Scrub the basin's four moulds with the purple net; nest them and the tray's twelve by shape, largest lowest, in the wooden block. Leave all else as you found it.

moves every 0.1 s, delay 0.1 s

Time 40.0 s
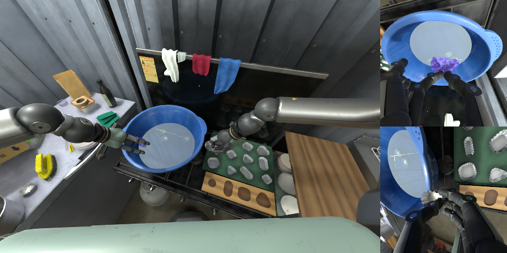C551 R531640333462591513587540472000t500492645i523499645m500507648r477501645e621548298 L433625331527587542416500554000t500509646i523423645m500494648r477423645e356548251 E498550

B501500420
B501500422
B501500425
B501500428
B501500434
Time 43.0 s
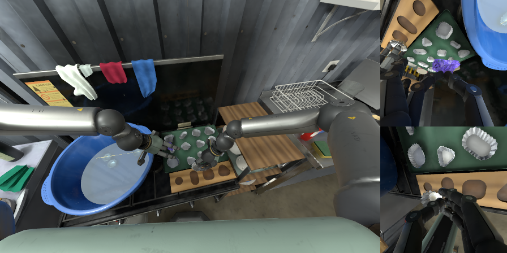C551 R513674320461591491589540520000t500492645i523499645m500507648r477501645e602566310 L470639329526587542415500553000t500509646i523423645m500494648r477423645e382548295 E498550

R501535489 L513536469500497499500
R501523493e494513500 L504536467500497499500
R501512496 L497537466500496500500
L496535467500497500500e499530494
L496529473500498500500
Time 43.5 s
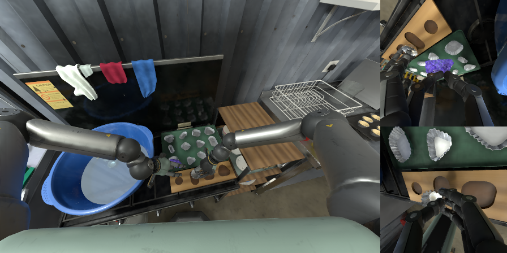C551 R514686317461591491589540521000t500492645i523499645m500507648r477501645e600573310 L473659312524587544412500547000t500509646i523423645m500494648r477423645e386565298 E498550

L497520481500498500500
L499510490
L500502496
hold
hold
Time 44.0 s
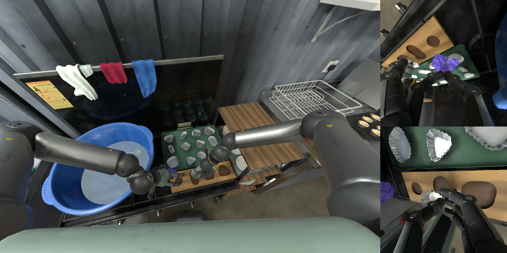C551 R514686317461591491589540520000t500492645i523499645m500507648r477501645e600573310 L472665307523587544411500546000t500509646i523423645m500494648r477423645e384571295 E498550

hold
hold
hold
R501506500
R502513501
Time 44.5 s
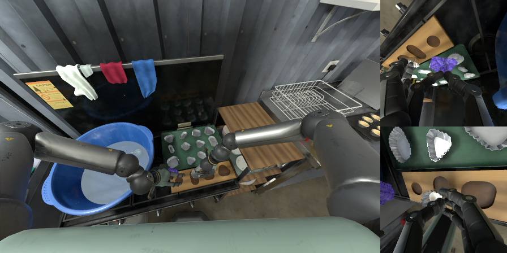C551 R514687317461591491589540520000t500492645i523499645m500507648r477501645e599574310 L472664307523587544411500546000t500509646i523423645m500494648r477423645e384571295 E498550

R503516500
R503515500
R502513500
R501510499t500509496i500497499m500492497r500497499
R500505499t500503499i500499500m500497499r500499500
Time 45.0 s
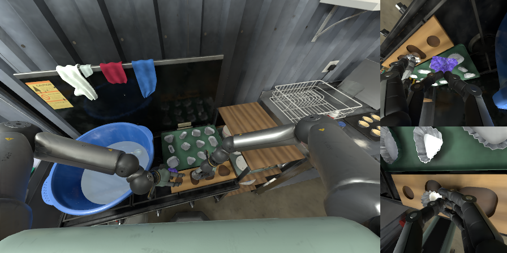C551 R515695317461591491589540520000t500492645i523499645m500508648r477501645e598578309 L472664307523587544411500546000t500509646i523423645m500494648r477423645e384571295 E498550

Rt500499500i500501500m500501500r500501500
hold
Rt500499500i500502500m500501500r500501500
Rm500502501r500502500
Rt500498500i500504500m500505501r500504500
